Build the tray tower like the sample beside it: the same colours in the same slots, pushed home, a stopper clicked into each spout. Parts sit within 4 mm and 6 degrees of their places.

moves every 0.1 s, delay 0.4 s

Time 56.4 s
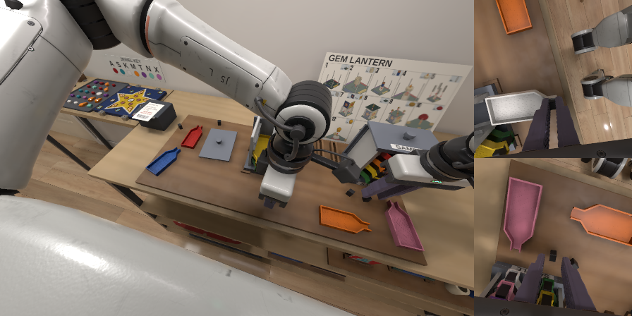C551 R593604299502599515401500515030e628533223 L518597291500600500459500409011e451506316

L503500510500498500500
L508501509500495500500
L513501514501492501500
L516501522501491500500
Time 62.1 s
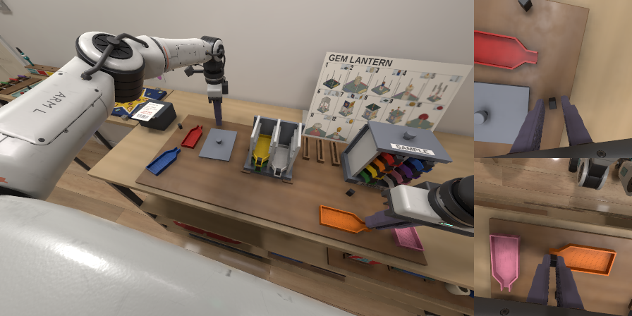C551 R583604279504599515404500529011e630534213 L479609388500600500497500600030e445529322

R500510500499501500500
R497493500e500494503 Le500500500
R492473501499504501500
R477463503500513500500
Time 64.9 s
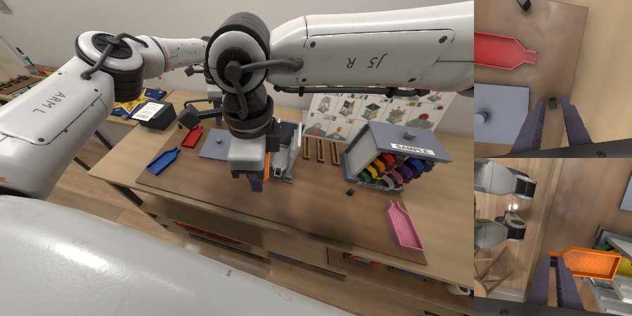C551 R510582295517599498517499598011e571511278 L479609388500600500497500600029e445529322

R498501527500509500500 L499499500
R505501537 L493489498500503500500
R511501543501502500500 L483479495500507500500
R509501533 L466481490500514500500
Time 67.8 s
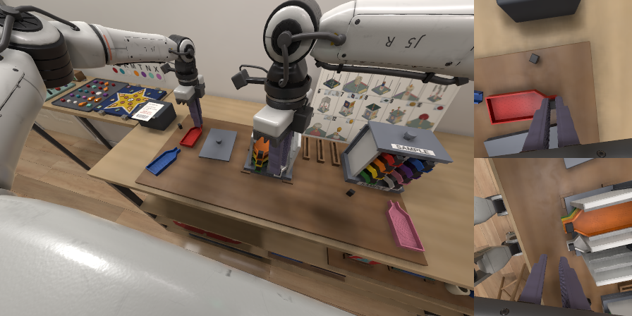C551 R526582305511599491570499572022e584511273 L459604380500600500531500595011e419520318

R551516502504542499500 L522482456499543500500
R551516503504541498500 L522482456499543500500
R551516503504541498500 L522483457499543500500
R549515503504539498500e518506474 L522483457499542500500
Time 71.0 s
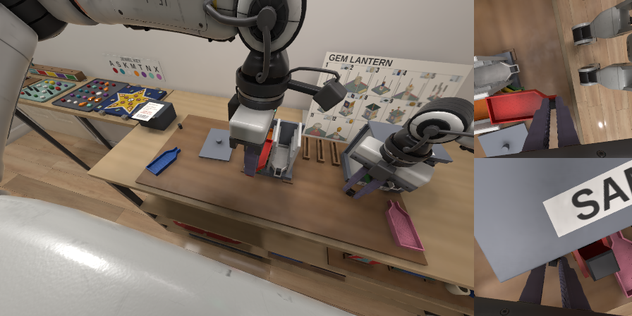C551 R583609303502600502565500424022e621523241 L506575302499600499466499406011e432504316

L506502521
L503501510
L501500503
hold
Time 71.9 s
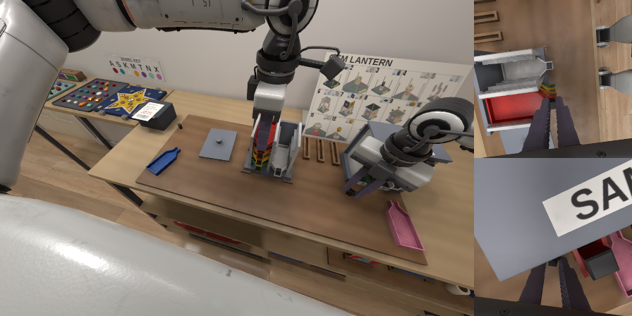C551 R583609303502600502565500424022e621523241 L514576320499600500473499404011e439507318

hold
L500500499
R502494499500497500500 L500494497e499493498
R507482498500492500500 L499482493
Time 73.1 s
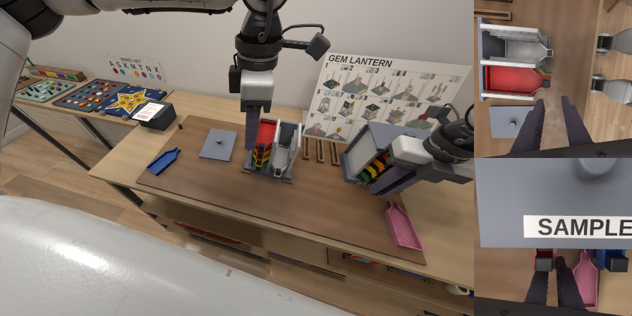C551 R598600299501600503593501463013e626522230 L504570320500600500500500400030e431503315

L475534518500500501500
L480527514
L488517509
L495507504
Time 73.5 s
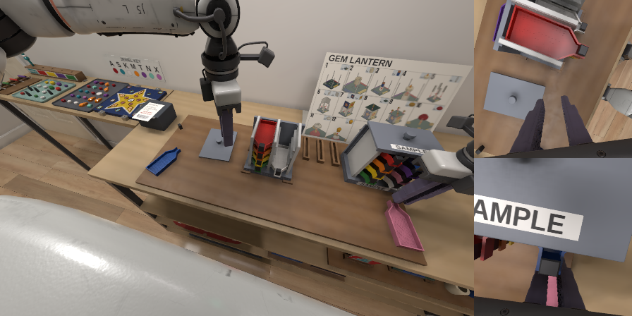C551 R611604294501600504597500475013e628526220 L489581331500600500522500402030e417508315

hold
hold
R500502500e499496502
R501505500
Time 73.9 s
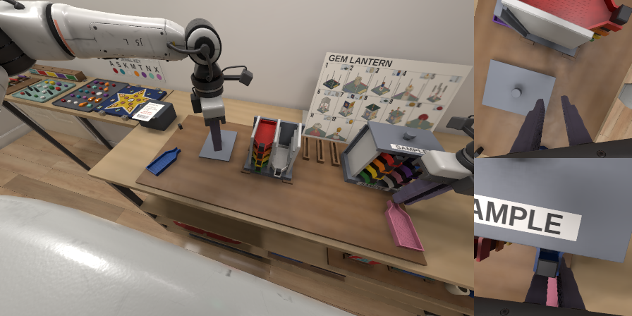C551 R611604294501600504597500475013e628526220 L482591336500600500522500402030e411515315

R501506500
R501506499
R501505500
R500504500
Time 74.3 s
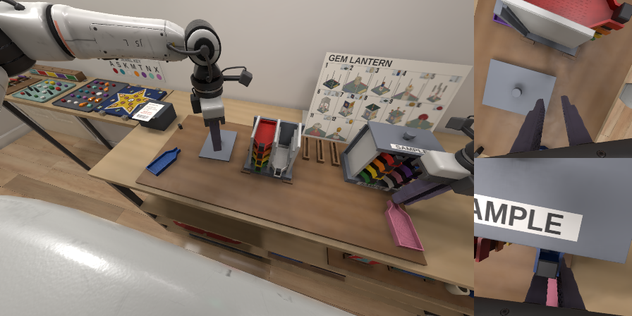C551 R611605295501600504597500475013e628525220 L482591336500600500522500402030e410515315

hold
hold
hold
R500510500
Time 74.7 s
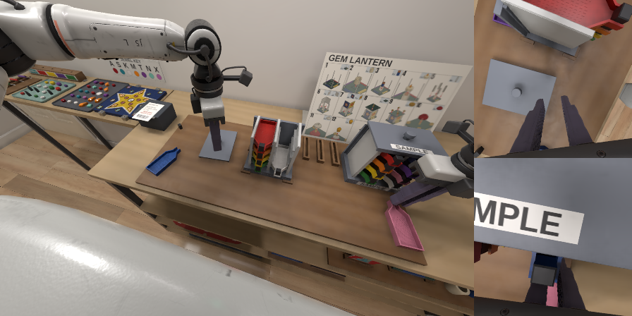C551 R611607295501600504597500475013e628526220 L482591336500600500522500402030e411515315

R500519500
R500515500
R500510499
R497493499499497501500
R492476498499491501500
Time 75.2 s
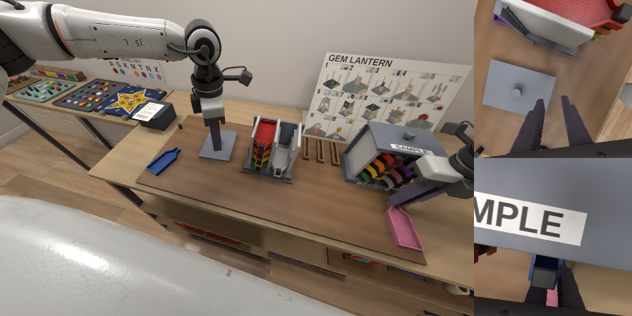C551 R611609295501600503597500475013e628526221 L482591336500600500522500402030e411515315

R478472498500478500500
R465484496500464500500
R459493496499457500500e497493511
R457494496499456500500e496492514
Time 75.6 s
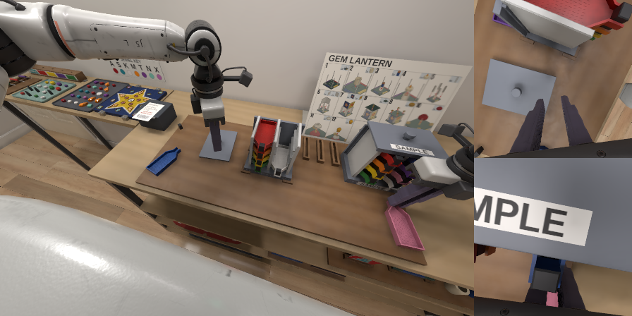C551 R611608294501600504597500477013e628526220 L482591336499600500522500402030e410515315

R456493496500455501500e495492515
R457494495500455501500
R457494495499455500500
R457494495499455500500
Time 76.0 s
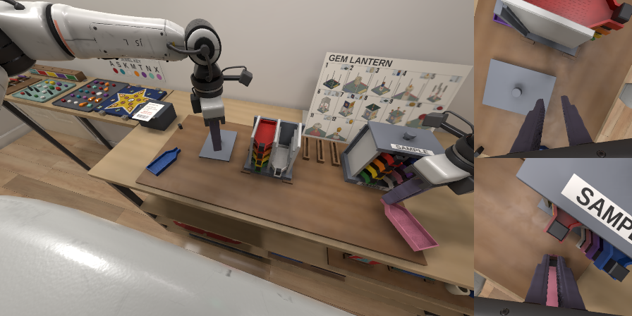C551 R597600293500600504597500524013e628524222 L482591336500600500522500402030e410515315

R457494495500455501500
R457495495500455501500e487494526
R457495495500455501500e484492528
R457494496500456501500
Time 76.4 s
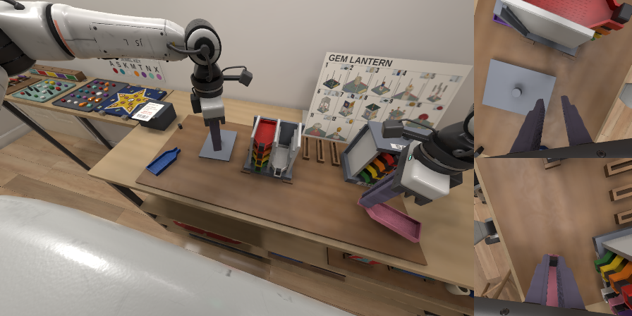C551 R578597291498600502560500580013e625521231 L482591336499600500522500402030e411515315

R458494495500456500500
R458494495500455500500
R457494496500455500500
R458494496499455501500e471495530
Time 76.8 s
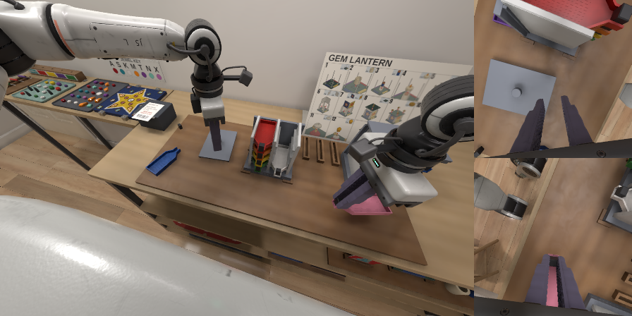C551 R562595290497600500503500600013e619518242 L482591336499600500522500402030e411515315

R459495496499456501500
R462495497500459501500
R474498504501470500500
R487500512501482500500
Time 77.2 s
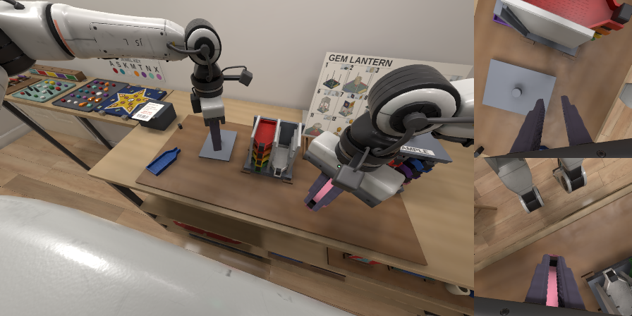C551 R541592288498600498433500574013e609517256 L482591336499600500522500402030e411515315

R496501510500491501500
hold
R500500500
hold
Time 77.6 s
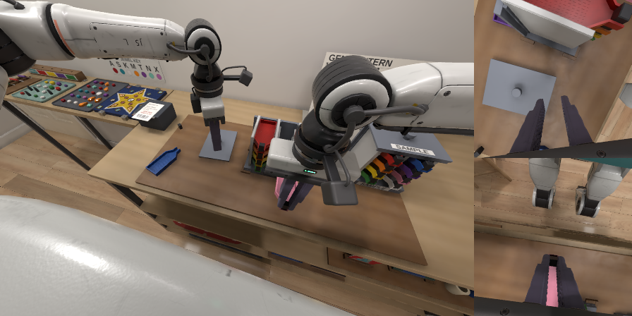C551 R525590287500600497403500524013e597516267 L482591336500600500522500402030e411515315

hold
R501499503500501500500
R502499505
R504499507
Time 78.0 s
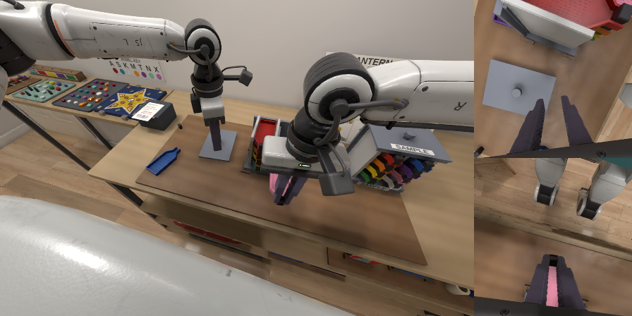C551 R524590290499600496401500516013e596517269 L482591336500600500522500402030e411515315

R505500508500501499500
R502500510500503499500
R498501511500504500500
R498501507501503500500
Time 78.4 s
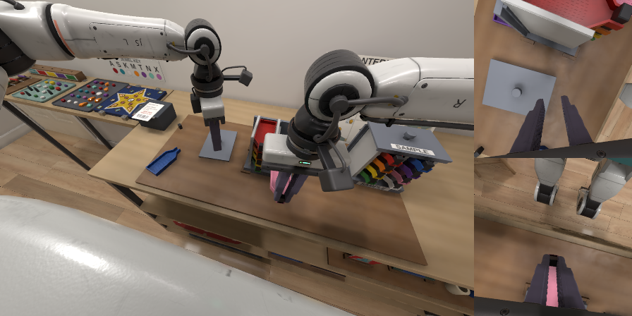C551 R525590291499600496401500517013e596517269 L482591336500600500522500402030e411515315

R500500503501502500500
R500499500
hold
hold
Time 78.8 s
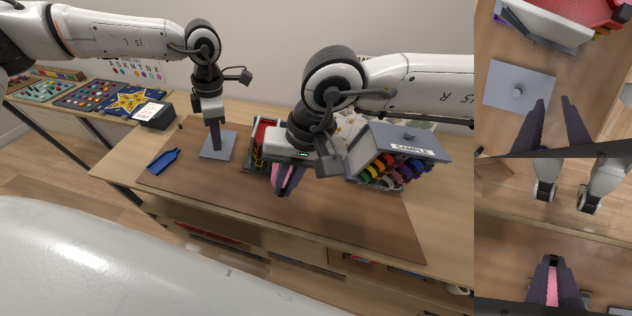C551 R525590295499600496402500521013e595517269 L482591336500600500522500402030e411515315

R499500512500504500500
R499501526500508500500
R504501538e490502507
R510501543e491502506
R510502534
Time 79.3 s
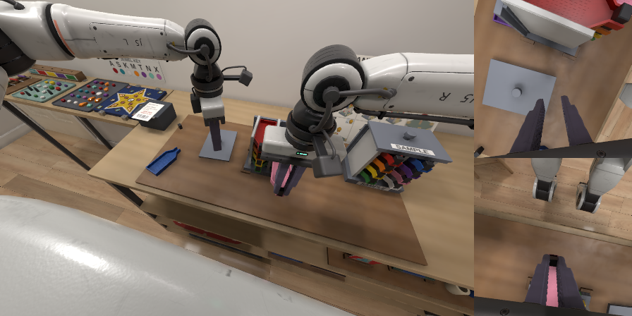C551 R525590296499600497403500522013e595517269 L482591336500600500522500402030e411515315

R507502521
R503501509
hold
R500500501
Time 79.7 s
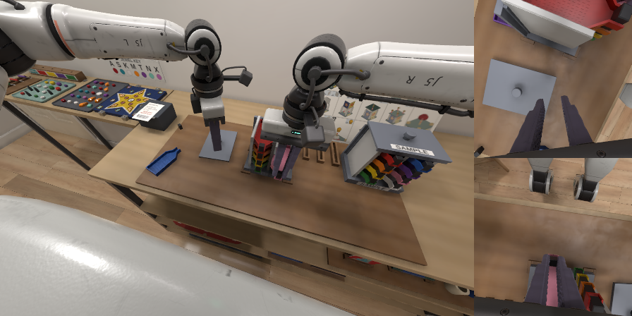C551 R527590310499600496404500529013e591519272 L482591336500600500522500402030e411515315

hold
R500500501500500500517
hold
hold
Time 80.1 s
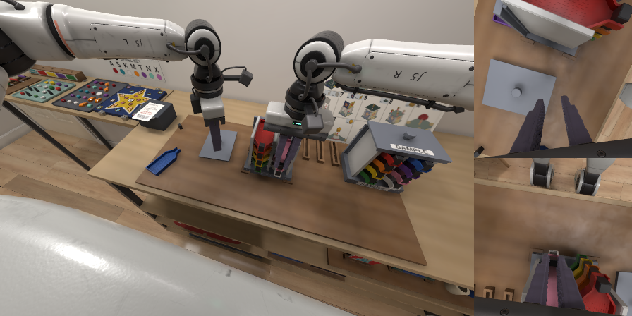C551 R529591316499600497404500529013e590520273 L482591336500600500522500402030e411515315

hold
hold
hold
R499497498
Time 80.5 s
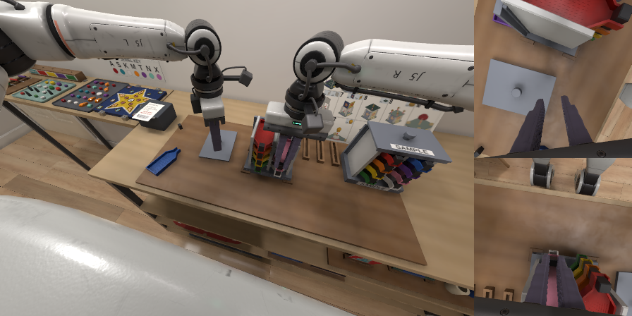C551 R529591316499600496404500529013e589520273 L482591336500600500522500402030e411515315

R498487493
R500479486500501500500
R516486478499506500500
R536498473498511501500
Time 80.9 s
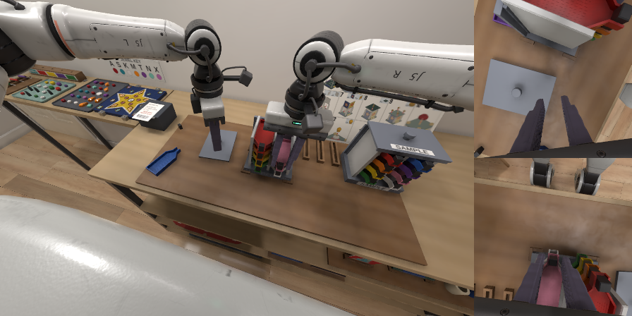C551 R529591316499600497404500529030e589520273 L482591336500600500522500402030e411515315

R551505475498514501500
R557507479498515501500e543505462
R559508482497515501500e539505459
R560507483497515501500
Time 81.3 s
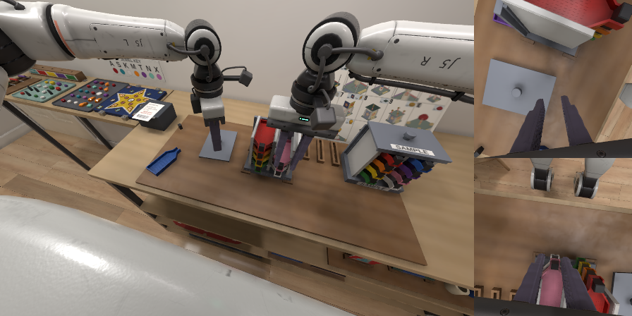C551 R531585310499600497406500533030e594516270 L482591336500600500522500402030e411515315

R559507483497515501500
R556507483498515501500
R546506487498512500500
R534504491498509500500
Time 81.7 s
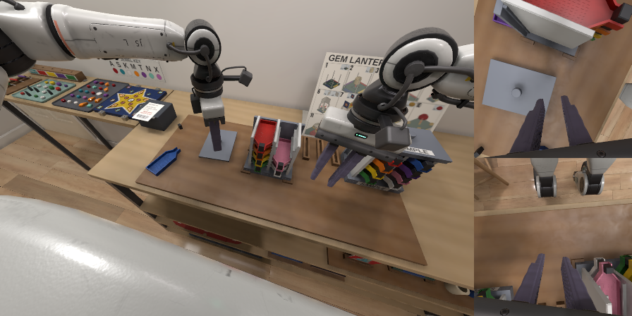C551 R555587300496600495415499553030e613518253 L482591336500600500522500402030e411515315

R517502495
R505501498500501499500
hold
hold
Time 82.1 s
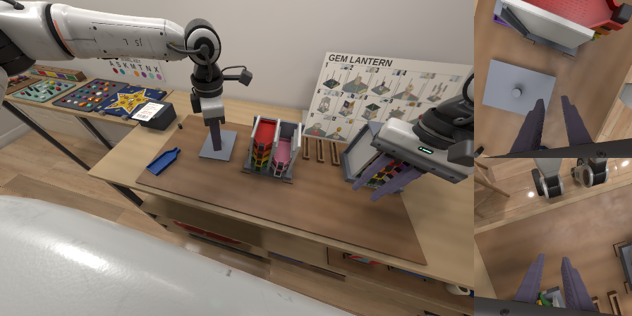C551 R578590293492599493428499570030e624523235 L482591336500600500522500402030e410515315

hold
hold
B500500505
B500500518
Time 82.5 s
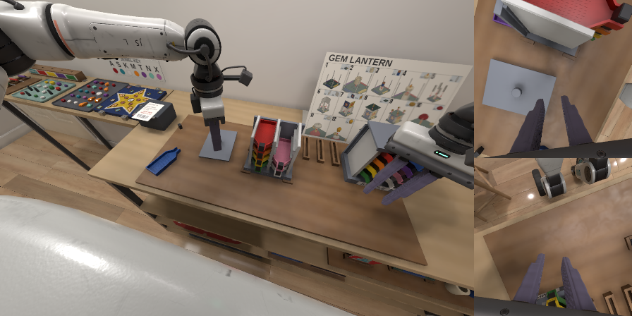C551 R583591292492599493431500573030e625524231 L482591336500600500522500402030e411515315

R499500501 B500500536
B500500551
L498500500 B500500559
B500500559
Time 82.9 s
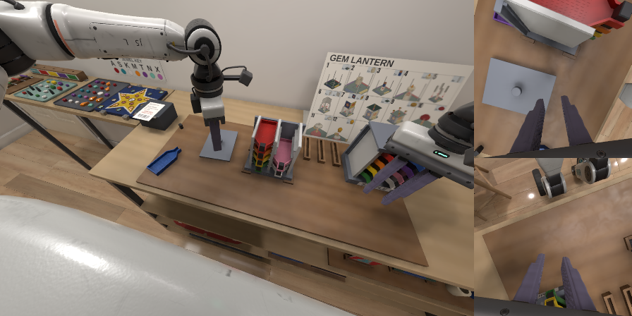C551 R583591292492599493431500572030e625524231 L482591336499600500522500402030e411515315

R500500500 B500500552
B500500538
L501500500 B500500520
R501500499
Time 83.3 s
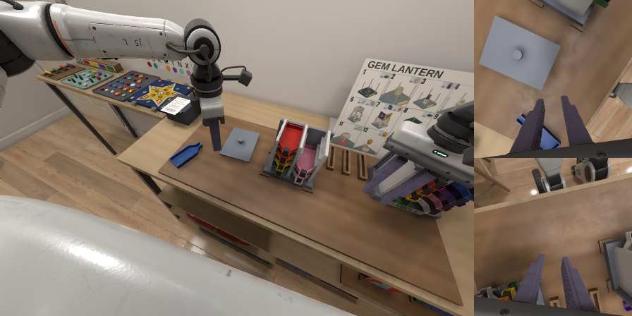C551 R583591292492599493431500572030e625524232 L481591336500600500522500402030e410515314

L502500500
hold
hold
R502500502 L500500502500498500500
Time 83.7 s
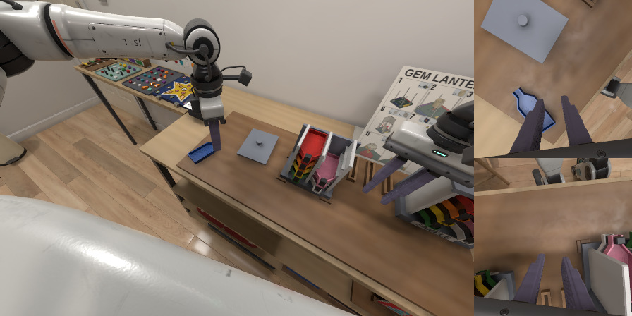C551 R583591292493599493431500572030e625524232 L482591336500600500522500402030e410515315

R511501510500499500500 L500502511500490500500
R521502520500498500500 L501504521500480499500
R528503527500498500500 L501506533501469499500
R531504529500498500500 L501507542501461499500
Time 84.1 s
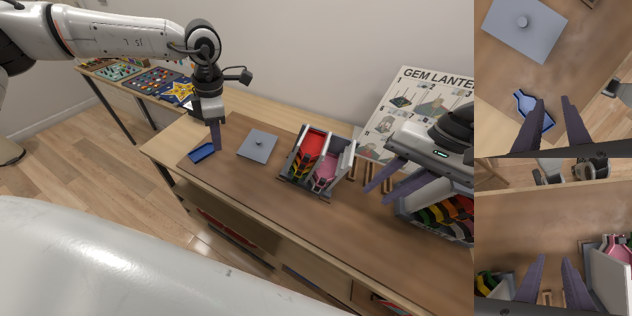C551 R583591292493599493431500572030e625524232 L482591336500600500522500402030e411515315

R532504530500497500500 L502508546502458498500
R532503530500497499500 L502509546502457498500
R532503530501497499500 L501508547502456499500e525503507
R532503530 L501508547502456500500
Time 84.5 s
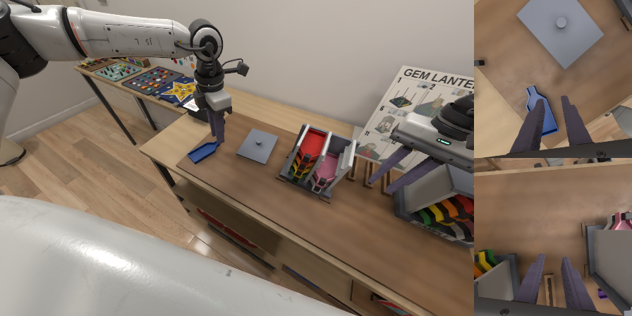C551 R592592301492599492429500571030e624525235 L482593347500600500556500417030e413516316

R532503530501498499500 L501507548503456500500
R532504527500497499500 L501509546503457500500
R533505515 L501510540503462500500
R535507501501499499500 L501511533503468501500
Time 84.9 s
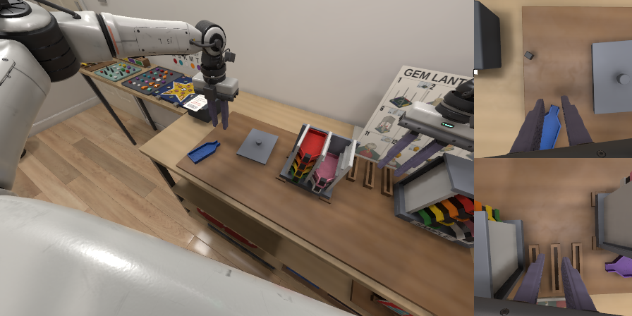C551 R607593314492599492426500568030e620526244 L483596368501600503595500469030e422518319

R537507490501500499500 L500516522502479501500
R538507484501503500500 L500524510
R538506482500504500500 L500521503501499500500
R538506481500504499500 L501509501
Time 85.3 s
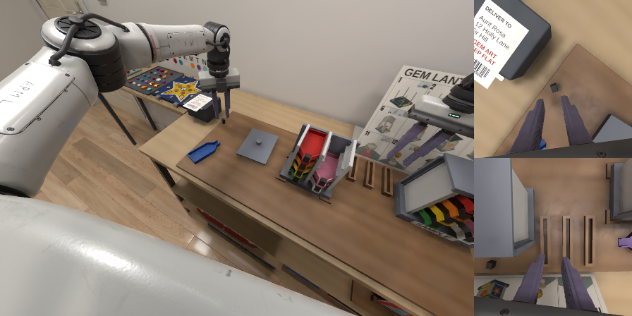C551 R621595322493599491424500565030e614528254 L483600386498600505596500529030e439524321

R538508481500505499500
R536511482500505500500
R525518488500503500500
R511525495
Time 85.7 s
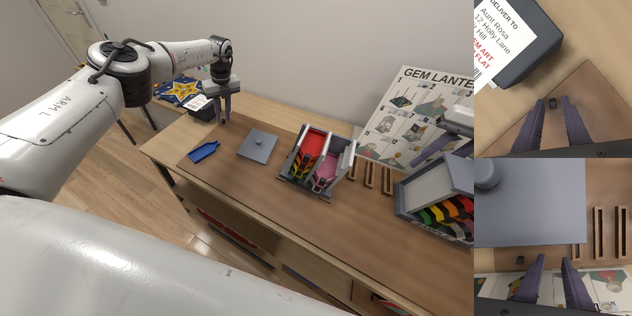C551 R638598315492599492427500568030e616530250 L483608390497600506591500541030e448532322

R503520500
R501509501
hold
hold
